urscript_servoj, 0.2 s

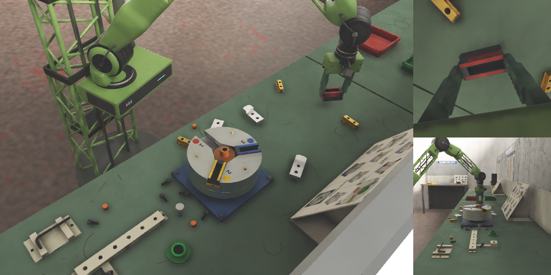R joints -17 36 94 0 49 66, 855 238 71, 0 0 -100, -75 -66 0, 69. Torso joints 567. Base. Camera 1010 -822 838, -36 59 -72, 84 54 2
servoj([-0.2914, 0.6355, 1.6394, 0.0000, 0.8614, 1.1440])
rq_move(87)
set_torso([0.567])
set_base([0.000, 0.000, 0.0000])

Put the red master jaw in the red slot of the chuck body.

servoj([-0.2696, 0.5757, 1.7038, -0.0006, 0.8578, 1.2012])
rq_move(111)
